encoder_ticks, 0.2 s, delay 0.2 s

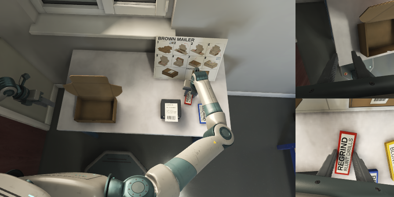R joints 48 52 -60 69 69 -77 23, 619 -526 816, 0 0 -100, -19 -98 0, 45. L joints 45 64 -56 122 79 -82 52, 470 305 961, 0 -24 -97, 0 -97 24, 40. Torso joints 828. Base. Camera 177 -262 1969, 33 1 -94, 4 -100 0
2591,2645,1370,2830,2828,1177,2309,45,2565,2776,1406,3436,2948,1115,2634,40,828,0,0,2048

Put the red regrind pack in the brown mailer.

2625,2694,1387,2938,2847,1097,2332,41,2565,2777,1406,3437,2948,1116,2635,40,828,0,0,2048
